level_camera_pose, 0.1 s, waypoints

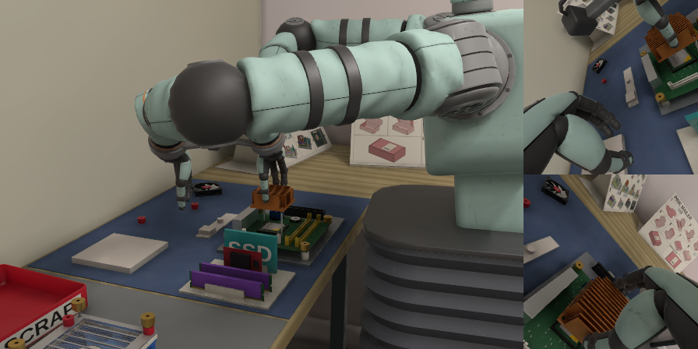R 18 343 1073, 1 100 -1, 36 0 93, 65, tips 13 9 105, 19 87 105, 5 86 106. L -142 319 961, 0 100 0, 6 0 -100, 28, tips 13 -19 105, 20 -60 106, 6 -59 105. Base. Camera 449, 0 27 96, 100 0 0
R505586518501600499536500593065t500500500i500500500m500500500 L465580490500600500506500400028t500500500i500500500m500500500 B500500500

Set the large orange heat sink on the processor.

R505590518501600499536500593051t501520497i499491502m500491501 L465580490500600499507499400028t500501500
